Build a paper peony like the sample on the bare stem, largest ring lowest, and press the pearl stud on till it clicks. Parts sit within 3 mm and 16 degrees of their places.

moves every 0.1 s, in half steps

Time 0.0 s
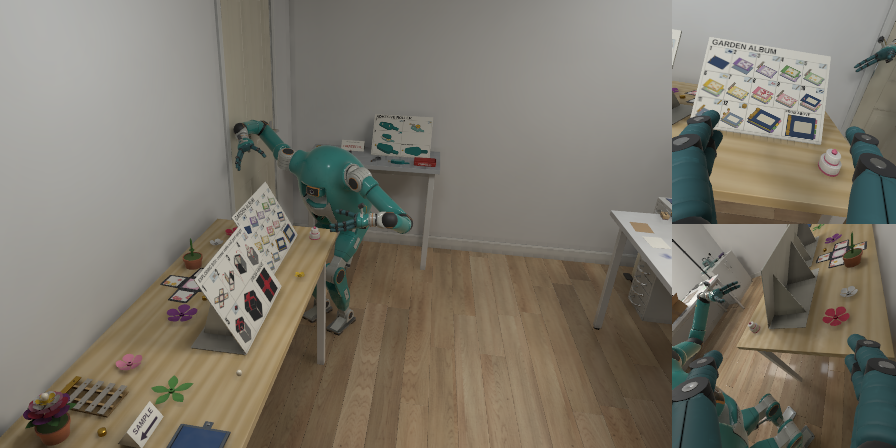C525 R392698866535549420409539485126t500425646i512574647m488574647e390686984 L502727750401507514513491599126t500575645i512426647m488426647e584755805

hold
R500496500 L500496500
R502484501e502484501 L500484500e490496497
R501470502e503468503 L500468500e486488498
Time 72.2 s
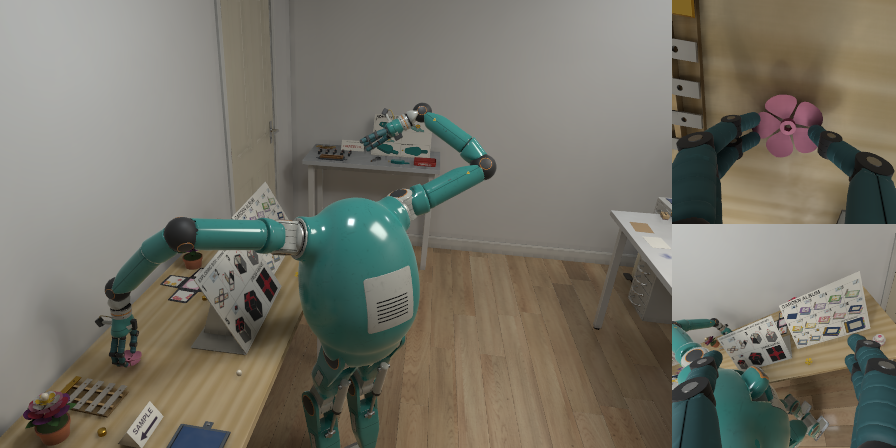C525 R529629711413550495517539590126t500425646i512574647m488574647e633641681 L342756557496600494510507599049t500534645i512468647m488467647e401649551

L504444520498492527500
L504440528499488531500
L502430536500486527500
L500420542503484518500
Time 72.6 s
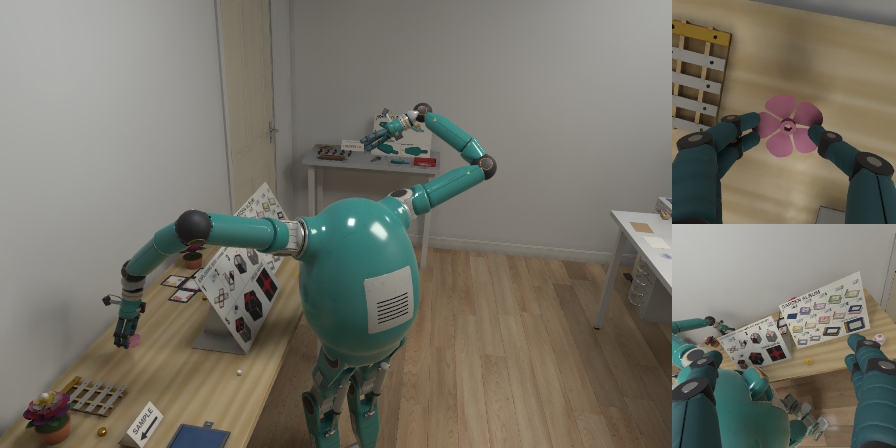C525 R530629711413550495517539590126t500425646i512574647m488574647e633641681 L342742563475597492501509600049t500534645i512468647m488467647e411641544

L501414546507480511500e533482481
L500414548508480507500e526490483
L499418550509480505500
L501430544509484505500
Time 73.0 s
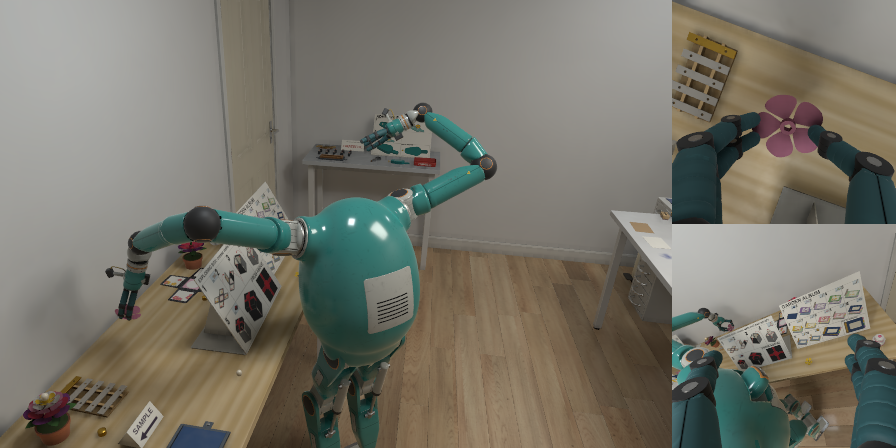C525 R530629711413550495517539590126t500425646i512574647m488574647e634641681 L342723574470595493485503599049t500534645i512468647m488467647e417637541

L504440537508488509500
L504454528506492508500
L501468517503494505500
L502484509501496502500
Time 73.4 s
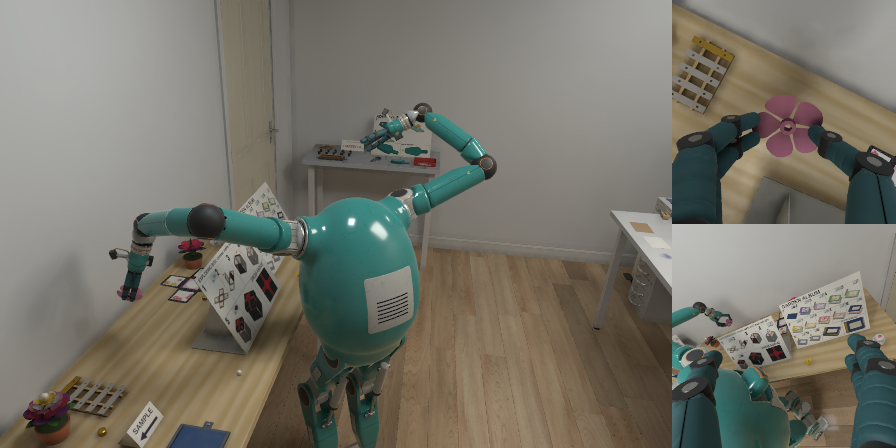C525 R530629711413550495517539590126t500425646i512574647m488574647e634641681 L343712580465594495478497597049t500534645i512468647m488467647e420635541

hold
hold
hold
B503498496
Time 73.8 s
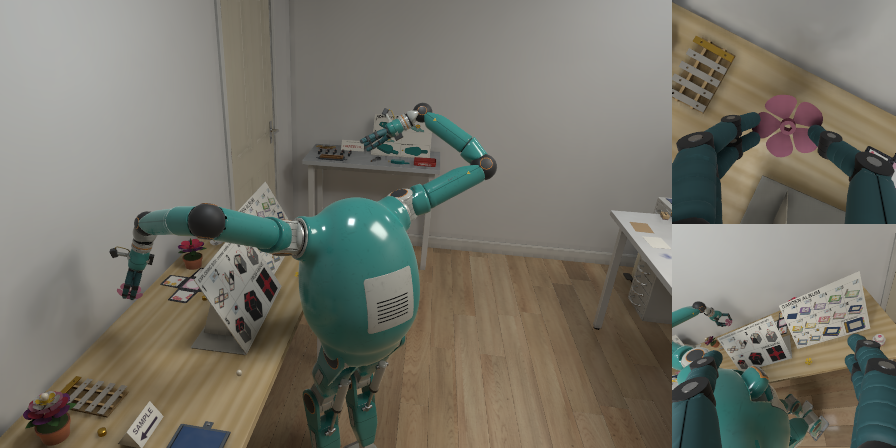C525 R530629711413550495517539590126t500425646i512574647m488574647e634641681 L343712581465593495477497597049t500534645i512468647m488467647e420635541

B512491485
L499500504 B524482472
B534475460
B539471454
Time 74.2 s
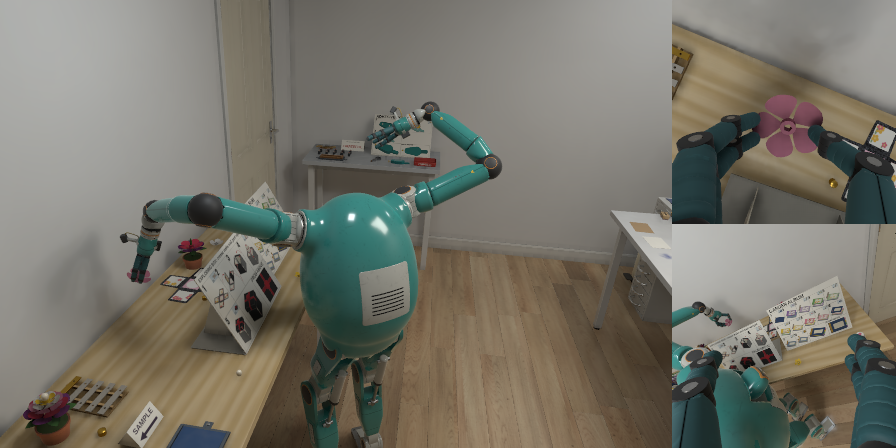C525 R539629723413550504526539588126t500425646i512574647m488574647e639641683 L341712612465594498487497599049t500534645i512468647m488467647e415635560

B539471453
B533475460
B523483471
B512492485
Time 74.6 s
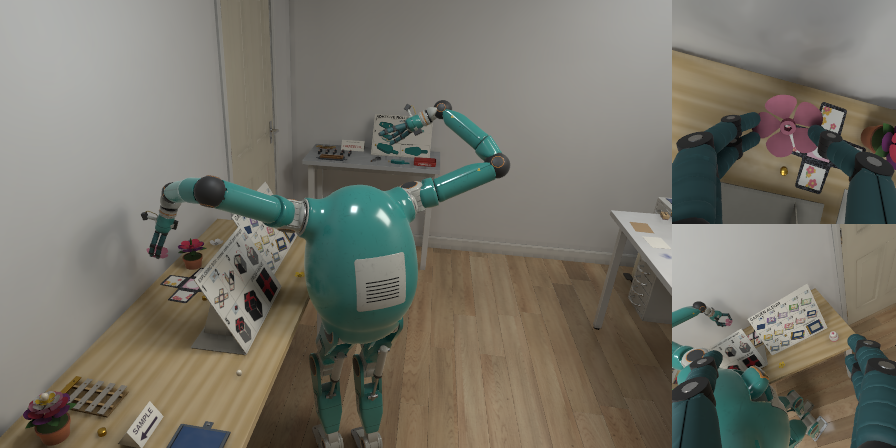C525 R552629738414549513535540585126t500425646i512574647m488574647e647641686 L343712649464593502498498600049t500534645i512468647m488467647e410635591

B508496491
B516492482
B530485465
B541480453
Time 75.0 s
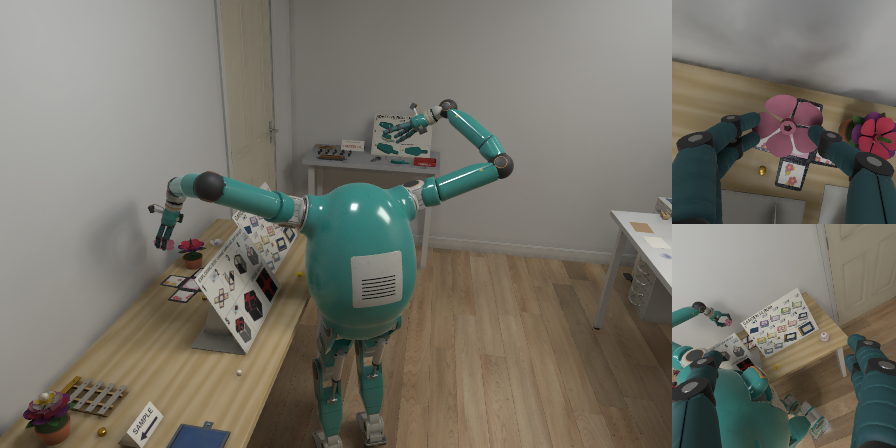C525 R559629743415549520542539582126t500425646i512574647m488574647e650641686 L343712670465593505505496600049t500534645i512467647m488467647e407635607

B546477448
B542479453
B532484463
B517491479
